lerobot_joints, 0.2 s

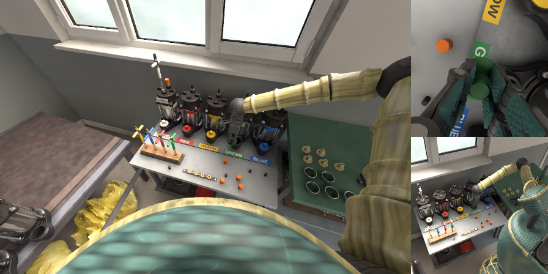R joints 106 36 51 110 -86 -59 -7, 678 -137 151, -1 0 -100, 97 -26 -1, 20. Torso joints 659. Base. Camera 127 1 823, 64 2 -77, 3 -100 0
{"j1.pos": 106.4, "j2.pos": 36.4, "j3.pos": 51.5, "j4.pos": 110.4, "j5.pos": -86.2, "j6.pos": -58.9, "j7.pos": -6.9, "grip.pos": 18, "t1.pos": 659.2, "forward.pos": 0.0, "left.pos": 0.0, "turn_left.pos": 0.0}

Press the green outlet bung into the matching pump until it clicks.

{"j1.pos": 105.4, "j2.pos": 37.2, "j3.pos": 51.3, "j4.pos": 106.7, "j5.pos": -85.4, "j6.pos": -59.1, "j7.pos": -11.3, "grip.pos": 11, "t1.pos": 659.8, "forward.pos": -0.1, "left.pos": 0.0, "turn_left.pos": 0.0}
